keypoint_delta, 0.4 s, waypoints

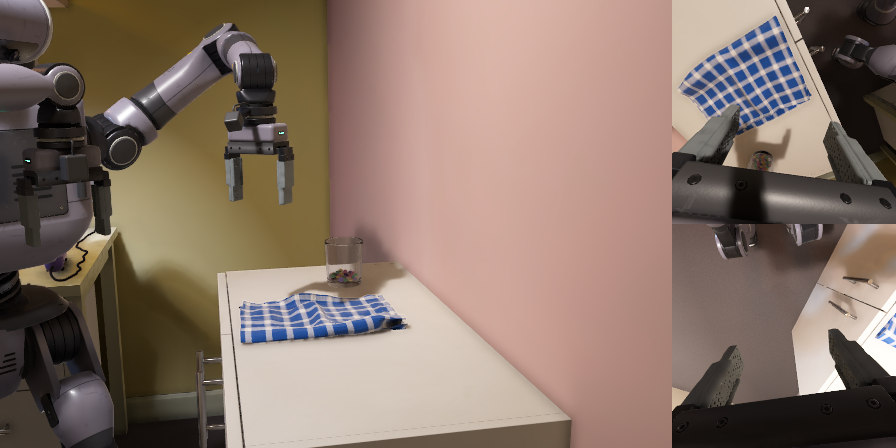R -390 203 974, 0 100 0, 70 0 72, 94. L -134 184 1173, 1 100 -1, -87 1 49, 94. Camera 1207, 0 20 98, 100 1 0

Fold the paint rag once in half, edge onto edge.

done
